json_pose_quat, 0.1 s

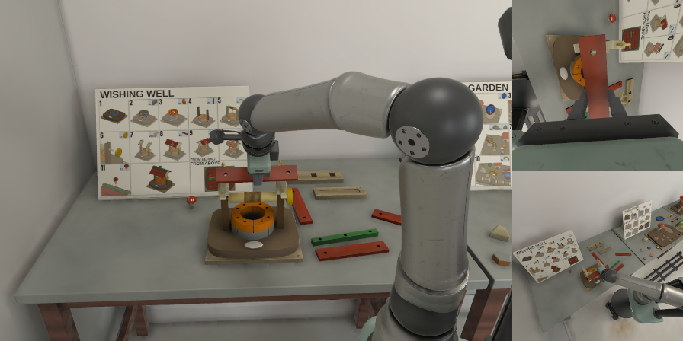R 448 -162 1146, 24 -46 -85, 42 -74 52, 38. Camera 71 585 1611, 40 -78 -48, -89 -45 -1
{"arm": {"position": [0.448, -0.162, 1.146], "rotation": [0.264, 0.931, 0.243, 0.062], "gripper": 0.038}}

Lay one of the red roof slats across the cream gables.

{"arm": {"position": [0.463, -0.168, 1.146], "rotation": [0.288, 0.925, 0.237, 0.070], "gripper": 0.025}}
